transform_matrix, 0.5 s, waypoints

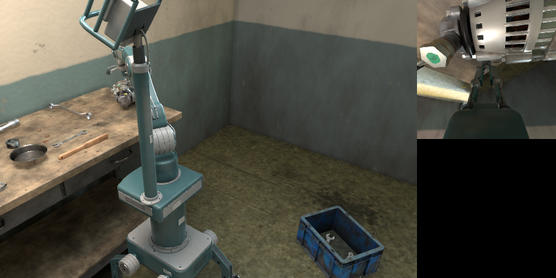R 551 -331 1036, -13 -15 -98, 71 -71 1, 10. Base. Camera -893 938 1748, 50 -71 -49, -81 -58 1
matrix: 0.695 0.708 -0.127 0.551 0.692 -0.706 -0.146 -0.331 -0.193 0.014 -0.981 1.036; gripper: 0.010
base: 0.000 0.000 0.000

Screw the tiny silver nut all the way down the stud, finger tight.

matrix: 0.990 0.052 -0.131 0.549 0.033 -0.989 -0.146 -0.328 -0.137 0.140 -0.981 1.036; gripper: 0.025
